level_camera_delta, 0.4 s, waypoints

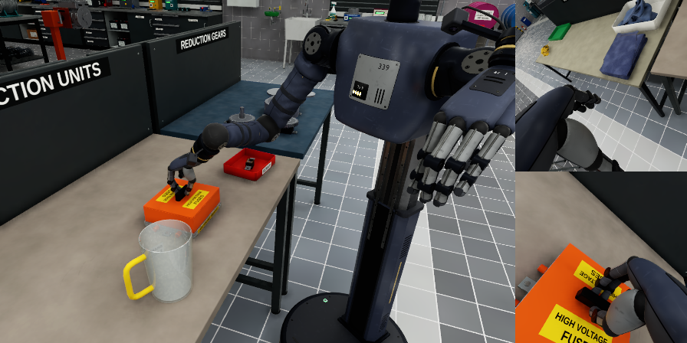R -215 567 912, -3 100 3, -94 -4 33, 13, tips 15 33 123, 25 61 125, 7 61 125, -10 43 56, -22 41 51. L 244 212 392, 0 100 0, 82 0 58, 96, tips 15 12 123, 21 -106 124, 4 -106 125, -13 -107 122, -28 -104 102. Base. Camera 659, 1 48 88, 100 -2 0

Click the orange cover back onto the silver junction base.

R501464500500500500537t500478501i500522500m500522500r500499503l501498505 L501500500 B500500500
